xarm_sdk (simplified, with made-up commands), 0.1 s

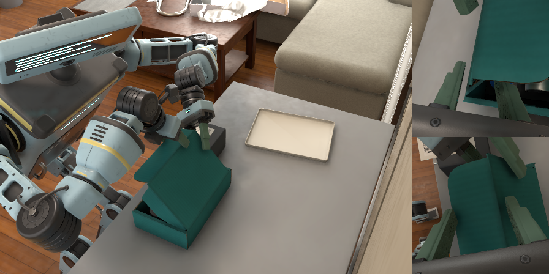R 457 38 187, 9 50 -86, 100 0 10, 60. L 506 93 133, 51 -67 -54, -72 1 -70, 37. Base. Camera 957 -694 949, -37 67 -65, 88 47 -2
right.set_servo_cartesian([457.4, 38.4, 186.8, 173.5, -29.7, 93.2])
right.set_gripper_position(462)
left.set_servo_cartesian([505.8, 92.7, 133.3, -127.9, -28.3, -122.0])
left.set_gripper_position(285)
base.move(0.0, 0.0, 0.0)

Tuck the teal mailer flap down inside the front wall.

right.set_servo_cartesian([455.4, 38.8, 179.0, 173.4, -29.8, 93.3])
right.set_gripper_position(463)
left.set_servo_cartesian([506.1, 98.0, 134.9, -127.6, -28.4, -122.1])
left.set_gripper_position(339)
base.move(-0.1, 0.2, 0.0)
